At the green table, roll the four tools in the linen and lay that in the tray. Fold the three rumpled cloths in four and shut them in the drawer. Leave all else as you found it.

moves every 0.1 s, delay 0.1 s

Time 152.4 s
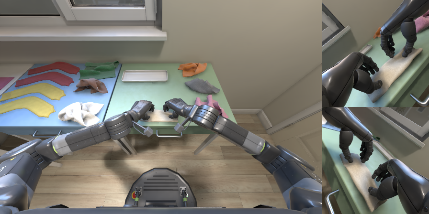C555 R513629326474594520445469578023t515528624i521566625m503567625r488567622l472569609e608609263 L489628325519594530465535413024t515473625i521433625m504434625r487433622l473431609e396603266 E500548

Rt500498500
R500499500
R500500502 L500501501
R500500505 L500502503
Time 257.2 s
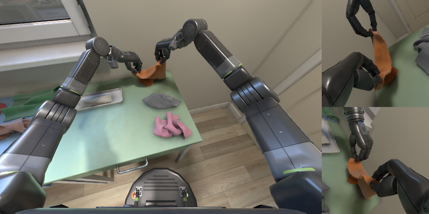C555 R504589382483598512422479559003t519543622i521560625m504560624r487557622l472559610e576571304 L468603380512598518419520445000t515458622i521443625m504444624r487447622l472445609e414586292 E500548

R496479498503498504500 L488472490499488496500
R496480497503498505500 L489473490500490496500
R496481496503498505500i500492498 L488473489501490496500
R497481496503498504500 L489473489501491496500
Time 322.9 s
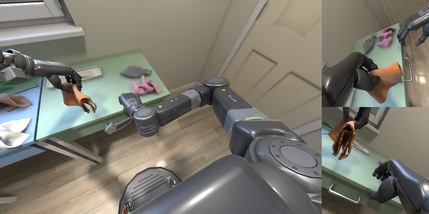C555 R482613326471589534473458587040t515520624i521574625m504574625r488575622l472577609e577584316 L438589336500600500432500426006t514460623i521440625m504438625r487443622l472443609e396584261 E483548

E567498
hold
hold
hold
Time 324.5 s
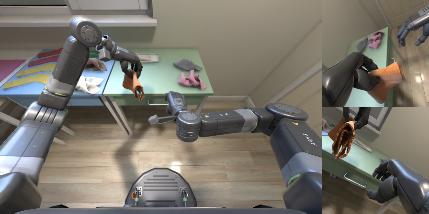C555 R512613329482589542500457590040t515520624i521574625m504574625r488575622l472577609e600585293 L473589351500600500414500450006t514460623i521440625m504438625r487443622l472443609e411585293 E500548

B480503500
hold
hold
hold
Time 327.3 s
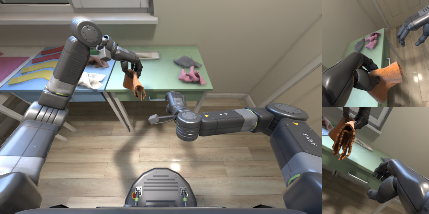C555 R512613328483589541500458591040t515520624i521574625m504574625r488575622l472577609e600584291 L473589351500600500414500450006t514460623i521440625m504438625r487443622l472443609e411584292 E500548

R497510507504501498500t500501500r500499500l500499500
R495517512506502497500t500505500i500497500m500499500
R494521516507502496500t500501500i500498500m500498500r500498500l500498500
R493523517508502496500t500505499i500497500
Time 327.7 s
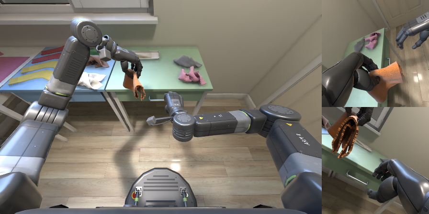C555 R510619333487587548500452587035t515522624i521572625m504573625r488574622l472576609e596588291 L473589351500600500414500450006t514460623i521440625m504438625r487443622l472443609e411584292 E500548

R493522517508502496500t500499500i500499500r500498500e485510502
R493523517508502497500t500499500m500499500l500499500e484509503
R494522518508502497500m500501500l500499500
R493524517508503496500t500504500i500498500m500499500
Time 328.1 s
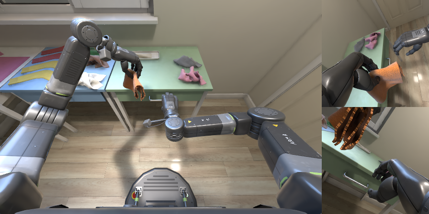C555 R508629341493581558499442582035t515522624i521571625m504572625r488572622l472574609e590592292 L473589351500600500414500450006t514460623i521440625m504438625r487443622l472443609e411584292 E500548

R494522517508503496500t500501500i500499500m500498500r500499500l500499500
R495522518508502497500t500505500i500498500
R496522519507502498500t500499500i500501500m500499500e484509500
R497522520506501499500i500501500e484507500
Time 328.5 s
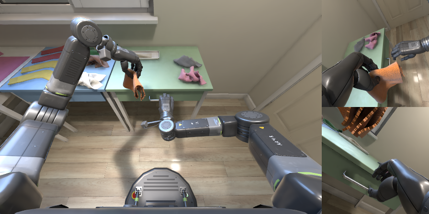C555 R505638349498575566499434575029t515526624i521570625m504570625r488571622l472574609e583598291 L473589351500600500414500450006t514460623i521440625m504438625r487443622l472443609e411584292 E500548

R498521521506501499500i500501500e485507500
R500520521505501500500e487508499
R500520520505500500500e486508499
R501517519504500500500
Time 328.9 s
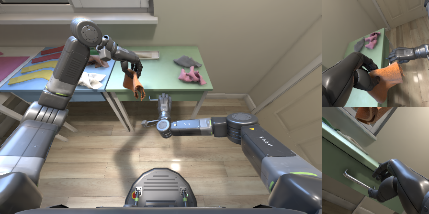C555 R505647358500570571500429570032t515523624i521571625m504570625r488571622l472574609e577600291 L473589351500600500414500450006t514460623i521440625m504438625r487443622l472443609e411584291 E500548

R501514516504500500500
R501510511
R500508508502500500500
R500503504
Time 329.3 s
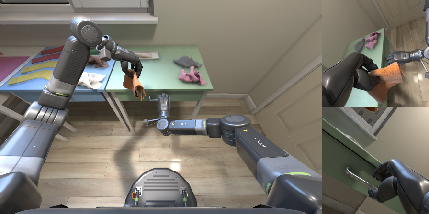C555 R505652364500567574500426567032t515523624i521571625m504570625r488571622l472574609e573603290 L473589351500600500414500450006t514460623i521440625m504438625r487443622l472443609e411584291 E500548

hold
hold
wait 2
R501504505
R502510511r500499500l500498500
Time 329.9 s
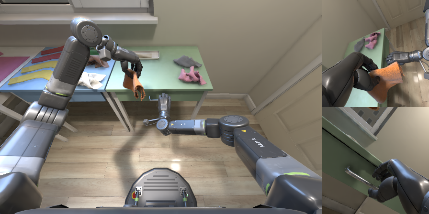C555 R505653365500567574499426567032t515523624i521571625m504570625r488571622l472574609e572603290 L473589351500600500414500450006t514460623i521440625m504438625r487443622l472443609e411584291 E500548

R502512513t500505500i500498500m500499500
R501509510t500502500m500498500r500497500l500498500
R500506507500499501500t500505499i500497500l500498500
R500505506t501514496i500492498m500495499
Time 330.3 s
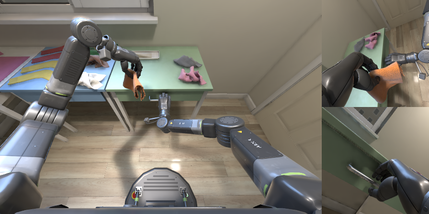C555 R505657370499567574499426567027t515527624i521568625m504569625r488569622l472571609e569604290 L473589351500600500414500450006t514460623i521440625m504438625r487443622l472443609e411584291 E500548

Rt500502500i500499500m500499500
Rt501507498i500496499m500498499
Rt499492502i500503501m500501501
Rt500495502r500496500l501496500
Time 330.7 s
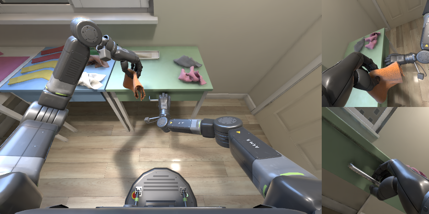C555 R505658371499567574499426567017t516534622i521564625m504567625r488568622l472570609e568605290 L473589351500600500414500450006t514460623i521440625m504438625r487443622l472443609e411584291 E500548

Rt500503500i500498500m500499500
Rt500500501i500499501m500498500l500498500
Rt500506498i500497499m500497499l500499500
Rt501515495i500492497m500495498
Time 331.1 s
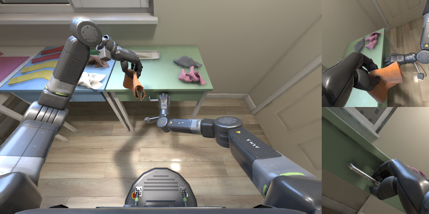C555 R505658371499567574499426567017t515532624i521564625m504565625r488564622l472567609e568604290 L473589351500600500414500450006t514460623i521440625m504438625r487443622l472443609e411584291 E500548

Rt500497500i500499500m500499500
Rt499493502i500500501m500497501r500497500l500496500
Ri500503502m500500502r500496500
Rt501512497i500495498m500498499r500497500
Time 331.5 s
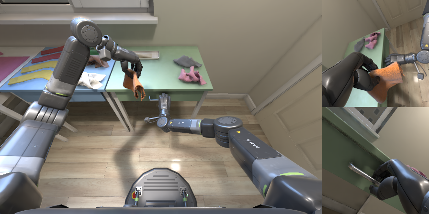C555 R505658371499567574499426567016t515531624i521562625m504562625r488562622l472563609e568604290 L473589351500600500414500450006t514460623i521440625m504438625r487443622l472443609e411584291 E500548

Rt500500501i500499500m500498500
Rt501505499i500497499m500497499
Rt502514495i499492498m500494499r499498500l500498500
Rt503523490i499487496m500493497r500497500l500497500
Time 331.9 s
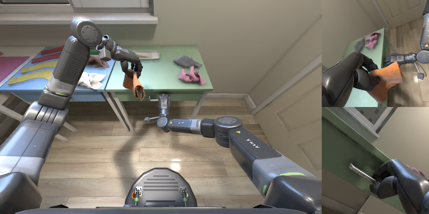C555 R505658371499567574499426567004t516539622i521557624m504558624r488560622l472562609e568604290 L473589351500600500414500450006t514460623i521440625m504438625r487443622l472443609e411584291 E500548

Rt504530483i499483493m500491496r500495500l500495500
Rt503527485r501493497
Rt503526486i500484493m501493497r501493497l501497499
Rt503524488i500485494m501494498l501496499
Rt503527485i499484493r500495498
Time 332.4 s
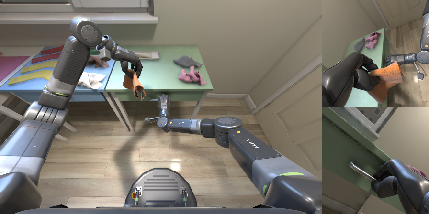C555 R505659371499567574499426567000t516543621i521554623m504554623r488556622l472560609e568604289 L473589350500600500414500450006t514460623i521440625m504438625r487443622l472443609e411584291 E500548

Rt503529484i499484493m500494498l500497500
Ri501483492
Rl501496499
Rt504529484i497483492m500494498
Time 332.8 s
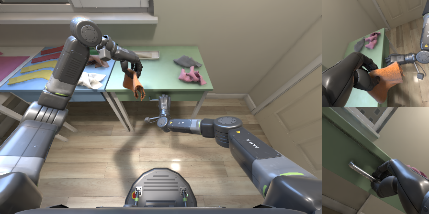C555 R505659371499567574499426567000t515543621i520554624m504552623r487556621l472560610e568604289 L473589350500600500414500450006t514460623i521440625m504438625r487443622l472443609e411584291 E500548

Ri502482492m500495498r501495498l502495499
hold
hold
hold
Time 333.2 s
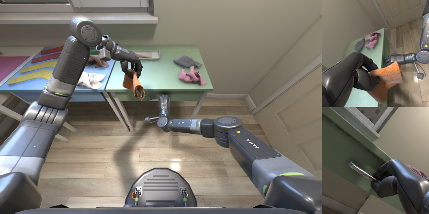C555 R505659371499567574499426567000t516543621i523553624m504551624r488555621l473560610e568604289 L473589350500600500414500450006t514460623i521440625m504438625r487443622l472443609e411584291 E500548

hold
Rt504531483m501493496l500496499
R500495495501501502500
R500494493
R500494491
R499494489
R499494486
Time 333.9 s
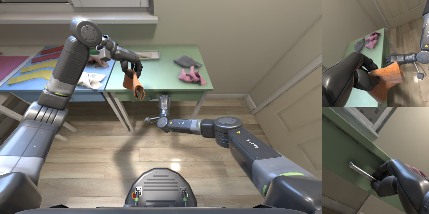C555 R506659370500567574499426567000t517544622i523553624m505551624r488556622l473560610e568605288 L473589350500600500414500450006t514460623i521440625m504438625r487443622l472443609e411584290 E500548

R499494484
R499494482
R499494481
R499494478
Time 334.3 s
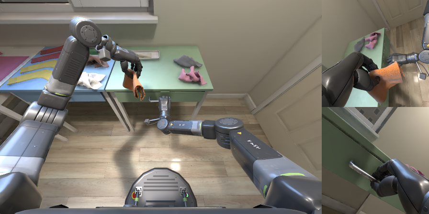C555 R505659366500567574499426567000t517544622i523554624m505551624r488556622l473560610e570606287 L473589350500600500414500450006t514460623i521440625m504438625r487443622l472443609e411584290 E500548

R499494477
R499494475
R499494474
R499494473
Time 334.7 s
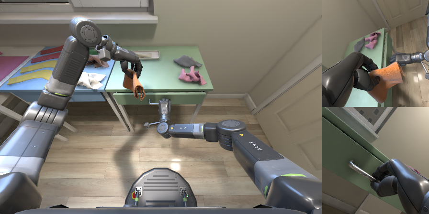C555 R506659360500567574499426567000t517544622i523554624m505551624r488556622l473560610e573607286 L473589350500600500414500450006t514460623i521440625m504438625r487443622l472443609e411584290 E500548

R499494473
R499494473
R499494474
R499494474
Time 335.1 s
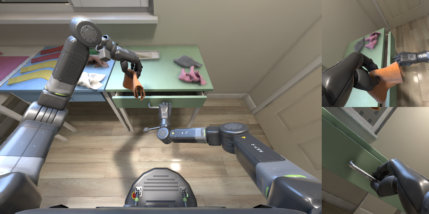C555 R506659353500567574499426567000t517544622i523554624m505551624r488556622l473560610e575609283 L473589350500600500414500450006t514460623i521440625m504438625r487443622l472443609e411584290 E500548

R498495473
R498495472
R498494473
R498494473
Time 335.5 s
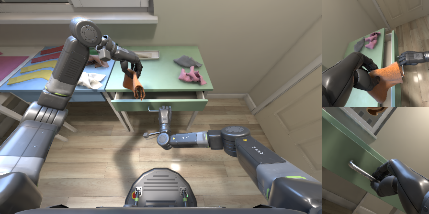C555 R506659345500567574499426567000t517544622i523554624m505551624r488556622l473561610e577611281 L473589350500600500414500450006t514460623i521440625m504438625r487443622l472443609e411584290 E500548

R498495473
R498495472
R498495472
R498495472
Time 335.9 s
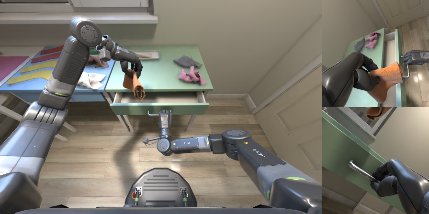C555 R506659338500567574500426567000t517544622i523554624m505551624r488556622l473561610e578613279 L473589350500600500414500450006t514460623i521440625m504438625r487443622l472443609e411584290 E500548

R498495473
R498495473
R498495472
R498495472
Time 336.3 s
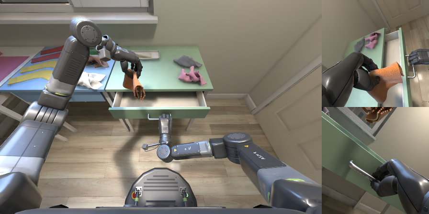C555 R506659331500567575500425567000t517544622i523554624m505551624r488556622l473561610e579615276 L473589350500600500414500450006t514460623i521440625m504438625r487443622l472443609e411584290 E500548

R498495472
R498495474
R498495476
R497495478
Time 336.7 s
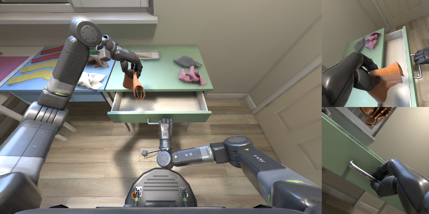C555 R506659324500567575500425567000t517544622i523554624m505551624r488556622l473561610e580617273 L473589350500600500414500450006t514460623i521440625m504438625r487443622l472443609e411584291 E500548

R497495479
R497495481
R497495483
R497495486
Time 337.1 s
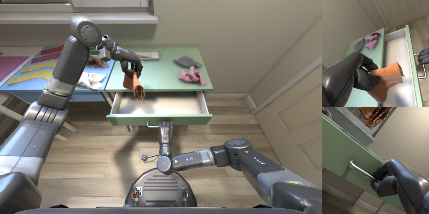C555 R506659319500567575500425567000t517544622i523554624m505551624r488556622l473561610e580618272 L473589350500600500414500450006t514460623i521440625m504438625r487443622l472443609e411584291 E500548

R497495487
hold
hold
hold
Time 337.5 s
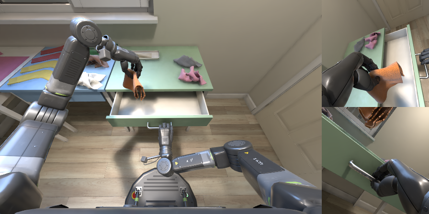C555 R506659318500567575500425567000t517544622i523554624m505551624r488556622l473561610e580619271 L473589350500600500414500450006t514460623i521440625m504438625r487443622l472443609e411584291 E500548

hold
R498494492t503524488i497486494m500495497r500496498l500497499
Rt501508497i499495498m500498499r500499499l500499500
Rt500499500i501500500m500501500r500501500l500501500
R499493491t500499500i501501500l500501500
R499493491t500501499i500498499m500499499r500499500l500499500
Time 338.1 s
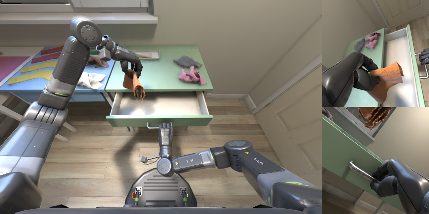C555 R506658318499567575500425567002t516540623i524557625m505556626r487560623l473562610e580619271 L473589350500600500414500450006t514460623i521440625m504438625r487443622l472443609e411584291 E500548

Rt500502499i499498499m500497498r500498499l500501500
Rt501500499i500500499m500499498r501501499l500504500
R499497494t500495500i499505499m500505498r501504498l500506500
Rt499493500i499506499m499506498r501505499l499504499
